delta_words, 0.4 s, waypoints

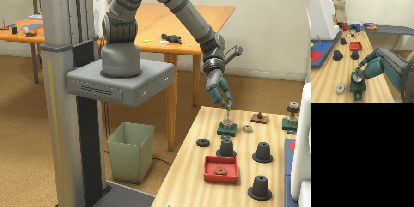R 206 462 1100, 49 77 -42, -66 0 -75, 3, tips 14 26 104, 14 47 105, 5 38 53. Base. Camera 544, 0 38 92, 100 0 0

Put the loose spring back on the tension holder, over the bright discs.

R down 26 close 3t501511497i501490496m500500500
